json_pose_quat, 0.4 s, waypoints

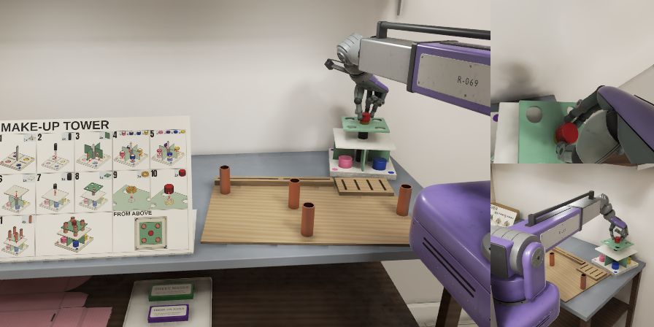R 787 -6 171, -1 0 -100, 53 -85 -1, 29, tips 16 24 122, 25 68 123, 6 69 123, -8 28 65, -17 31 56. Base. Camera -376 524 538, 91 -13 -39, -14 -99 -1
{"arm": {"position": [0.787, -0.006, 0.171], "rotation": [0.003, -0.962, -0.273, 0.005], "gripper": 0.029, "thumb": [0.016, 0.024, 0.122], "index": [0.025, 0.068, 0.123], "middle": [0.006, 0.069, 0.123], "ring": [-0.008, 0.028, 0.065], "little": [-0.017, 0.031, 0.056]}, "base": [0.000, 0.000, 0.000]}

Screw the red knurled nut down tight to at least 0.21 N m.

{"arm": {"position": [0.787, -0.005, 0.171], "rotation": [0.002, -0.740, -0.673, 0.001], "gripper": 0.031, "thumb": [0.015, 0.024, 0.122], "index": [0.024, 0.071, 0.123], "middle": [0.006, 0.070, 0.123], "ring": [-0.009, 0.030, 0.074], "little": [-0.017, 0.031, 0.064]}}
